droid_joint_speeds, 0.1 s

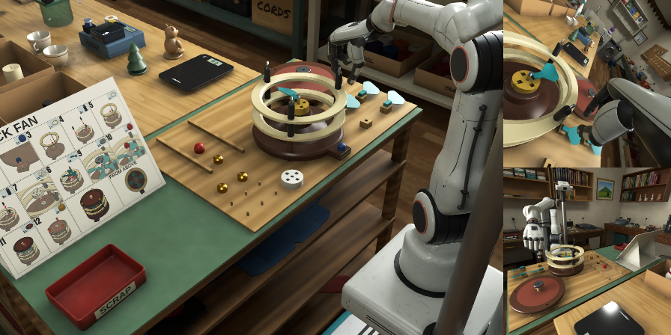R joints 37 -6 109 13 48 -61, 536 -270 141, 6 -12 -99, 99 -8 6, 10, tips 21 44 177, 22 89 178, 9 62 105, -14 56 93, -30 55 85. Torso joints 305. Base. Camera -240 860 883, 56 -54 -62, -71 -70 -3

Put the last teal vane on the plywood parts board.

[-0.03, 0.19, -0.52, 0.16, 0.66, -0.72, 0.93, 0.000, 0.000, 0.000, 0.000, 0.000, 0.000, 0.000, 0.000, 0.000, 0.000, 0.000, 0.000, 0.000, 0.000, 0.000, 0.000, 0.000, 0.000, 0.00]
